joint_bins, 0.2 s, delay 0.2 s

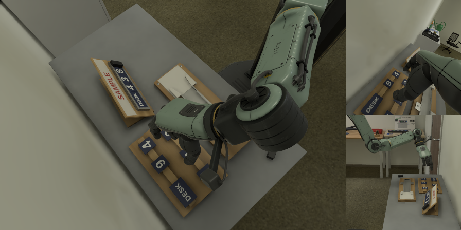R joints -28 18 87 -41 -98 102, 629 131 965, 27 5 -96, 23 -97 1, 50, tips 20 8 149, 20 102 150, 7 53 90, -13 49 80. Torso joints 792. Base. Camera 665 256 1457, -16 -35 -92, -80 59 -9

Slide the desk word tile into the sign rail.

122 136 102 125 135 157 90 128 128 128 128 130 128 129 128 128 128 127 128 128 128 128 128
